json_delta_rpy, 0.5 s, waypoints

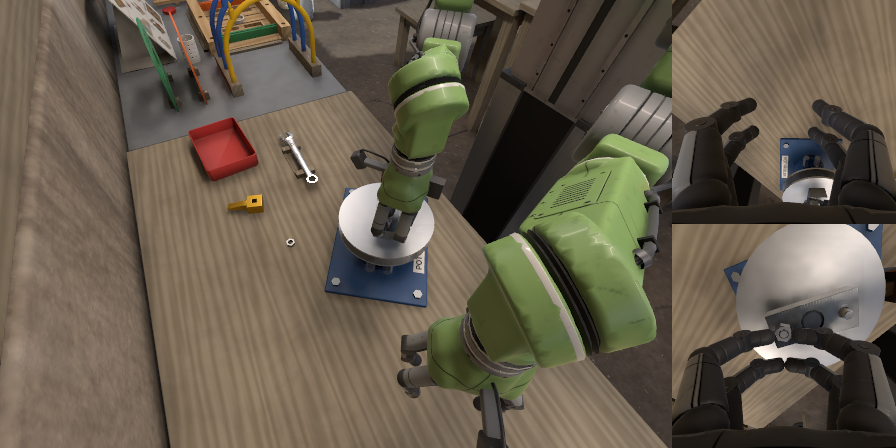R 372 76 941, 0 0 -100, -82 -57 0, 16, tips 18 -16 130, 18 15 130, -18 8 131, -18 -7 131. L 469 317 976, 0 0 -100, 78 -63 0, 62, tips 18 39 147, 18 -39 146, -18 -39 146, -18 39 146. Base. Camera 631 332 1416, -29 -52 -80, -88 48 0

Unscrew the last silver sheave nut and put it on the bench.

{"right": {"position": {"x": 19.1, "y": 1.2, "z": 5.6}, "rotation": {"roll": 0.2, "pitch": -0.1, "yaw": -64.5}, "grip": 0.20, "thumb": {"thumb_x": 0.0, "thumb_y": -5.5, "thumb_z": 0.1}, "index": {"index_x": 0.0, "index_y": 5.2, "index_z": 0.2}, "middle": {"middle_x": 0.0, "middle_y": 12.3, "middle_z": 0.0}, "ring": {"ring_x": 0.0, "ring_y": -13.3, "ring_z": 0.0}}, "left": {"position": {"x": 0.4, "y": 0.3, "z": -0.4}, "thumb": {"thumb_x": 0.0, "thumb_y": 0.3, "thumb_z": 0.0}, "index": {"index_x": 0.0, "index_y": 0.0, "index_z": 0.1}, "middle": {"middle_x": 0.0, "middle_y": 0.0, "middle_z": 0.1}, "ring": {"ring_x": 0.0, "ring_y": 0.0, "ring_z": 0.1}}, "base": {"forward": 0.6, "left": 0.3, "turn_left": 0.0}}
